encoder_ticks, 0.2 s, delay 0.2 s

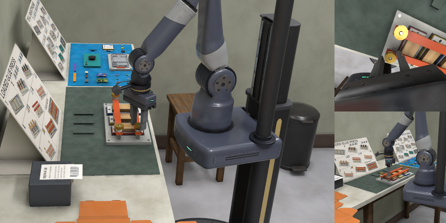R joints 2 17 124 0 39 155, 326 -8 69, -1 0 -100, 41 -91 0, 36. Torso joints 513. Base. Camera 871 1488 900, -36 -82 -44, -93 36 7
2067,2243,3456,2045,2496,3807,36,513,0,0,2048

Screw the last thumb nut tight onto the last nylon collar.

2068,2244,3454,2047,2498,3187,36,513,0,0,2048
